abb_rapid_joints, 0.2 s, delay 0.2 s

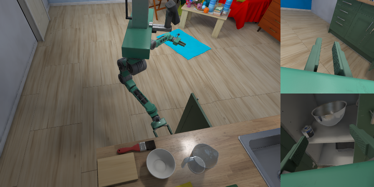R joints 47 -61 43 103 108 16 65, 266 -596 177, 49 -85 -19, -87 -50 0, 104. L joints 57 1 60 22 115 -102 116, 500 575 225, 88 -46 -13, -46 -89 0, 26. Torso joints 79. Base. Camera 91 -1174 1333, -4 65 -76, 100 9 3
T_ROB_R: MoveAbsJ [46.8,-61.4,43.1,102.6,108.5,16.4,65.3], vmax, fine, tool0;
T_ROB_R: g_MoveTo 104.0;
T_ROB_L: MoveAbsJ [57.5,1.0,60.4,22.2,114.9,-101.7,115.7], vmax, fine, tool0;
T_ROB_L: g_MoveTo 25.9;
Set_torso [79.2];
Set_base [0.0,0.0,0.0];

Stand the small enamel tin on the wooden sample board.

T_ROB_R: MoveAbsJ [47.4,-61.9,43.4,102.5,109.1,15.5,65.0], vmax, fine, tool0;
T_ROB_L: MoveAbsJ [57.6,0.5,60.7,22.3,114.9,-101.8,115.8], vmax, fine, tool0;
Set_base [30.6,10.0,6.5];
